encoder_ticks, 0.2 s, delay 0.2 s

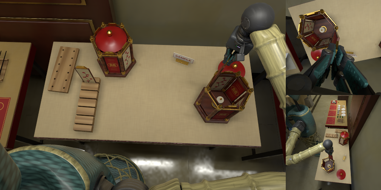R joints 104 75 92 107 98 103 -125, 643 -491 478, 1 0 -100, 36 93 0, 4. Torso joints 780. Base. Camera 156 -255 1252, 33 8 -94, 19 -98 -1
3234,2903,3094,3270,3163,3226,621,4,780,0,0,2048

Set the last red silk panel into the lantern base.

3207,2916,3065,3287,3140,3176,620,0,780,0,0,2048
